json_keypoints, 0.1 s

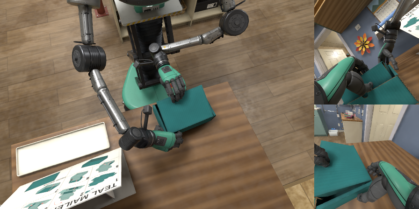R 552 -93 863, -38 29 -88, 63 78 -2, 73, tips 15 3 125, 21 90 125, 4 91 126, -13 91 122, -27 92 108. L 437 -38 910, 79 5 -61, -61 -5 -79, 31, tips 15 -23 124, 21 -69 125, 4 -69 125, -13 -68 121, -27 -67 109. Base. Camera 700 -198 1598, -35 12 -93, 32 95 1
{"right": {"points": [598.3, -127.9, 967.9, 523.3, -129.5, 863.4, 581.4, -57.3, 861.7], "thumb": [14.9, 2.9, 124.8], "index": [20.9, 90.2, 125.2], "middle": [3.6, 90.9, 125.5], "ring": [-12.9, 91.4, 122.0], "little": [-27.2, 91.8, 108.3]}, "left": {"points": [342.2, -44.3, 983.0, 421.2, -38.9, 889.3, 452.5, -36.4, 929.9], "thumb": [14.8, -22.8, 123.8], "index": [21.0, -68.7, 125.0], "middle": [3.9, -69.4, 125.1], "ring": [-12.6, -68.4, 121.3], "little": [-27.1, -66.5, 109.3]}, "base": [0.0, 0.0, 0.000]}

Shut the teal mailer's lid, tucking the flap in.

{"right": {"points": [598.3, -128.0, 967.7, 523.5, -129.4, 863.2, 581.0, -57.7, 861.5], "thumb": [14.9, 3.0, 124.9], "index": [21.5, 88.7, 125.6], "middle": [3.6, 91.1, 125.6], "ring": [-12.8, 91.6, 122.0], "little": [-27.6, 92.8, 108.4]}, "left": {"points": [342.5, -43.6, 982.7, 425.0, -37.9, 893.9, 447.5, -36.1, 922.3], "thumb": [14.8, -25.8, 123.8], "index": [21.0, -66.7, 125.0], "middle": [3.9, -67.5, 125.0], "ring": [-12.2, -66.7, 121.1], "little": [-27.1, -66.4, 109.3]}}
